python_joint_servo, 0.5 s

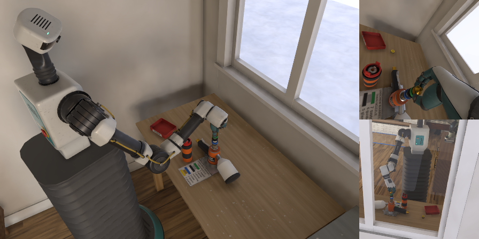R joints 27 18 87 38 -83 -34, 551 -291 238, 0 -1 -100, 81 58 -1, 17, tips 15 30 124, 24 62 125, 6 63 125, -10 43 56, -22 42 51. Torso joints 454. Base. Camera -225 -913 1213, 49 56 -66, 72 -69 -5
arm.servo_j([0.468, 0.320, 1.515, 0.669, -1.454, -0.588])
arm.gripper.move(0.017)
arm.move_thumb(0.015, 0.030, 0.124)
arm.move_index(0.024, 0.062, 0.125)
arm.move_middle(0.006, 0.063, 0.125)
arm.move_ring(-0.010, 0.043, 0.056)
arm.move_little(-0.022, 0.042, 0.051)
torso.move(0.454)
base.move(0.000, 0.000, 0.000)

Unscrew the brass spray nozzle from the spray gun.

arm.servo_j([0.853, 0.302, 0.901, 0.854, -1.821, -1.571])
arm.gripper.move(0.002)
arm.move_thumb(0.015, 0.049, 0.118)
arm.move_index(0.022, 0.054, 0.122)
arm.move_middle(0.005, 0.054, 0.121)
arm.move_little(-0.021, 0.041, 0.052)
